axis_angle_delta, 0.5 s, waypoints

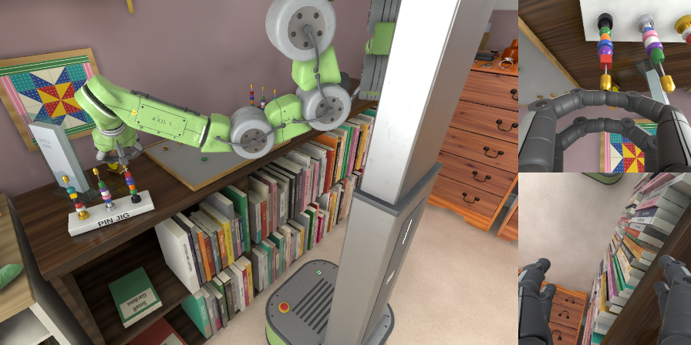R 250 -527 84, 0 0 -100, 91 41 0, 126, tips 18 -74 147, 18 74 147, -18 74 147, -18 -74 147. L 454 477 173, 60 -14 -79, 26 97 2, 0, tips 18 5 127, 18 -5 127, -18 -5 130, -18 5 129. Base. Camera -304 664 549, 61 -57 -55, -69 -72 -3

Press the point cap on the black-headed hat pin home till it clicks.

right position: 0.3 0.3 0.2; rotation: -0.68 0.73 0.04 0.2
left position: 0.0 0.0 0.4; rotation: -0.95 0.32 0.04 1.3; thumb: 0.1 -0.1 -0.1; index: 0.0 0.5 -0.3; middle: 0.0 0.5 -0.5; ring: 0.0 -0.4 -0.5
base: 0.0 0.0 0.0
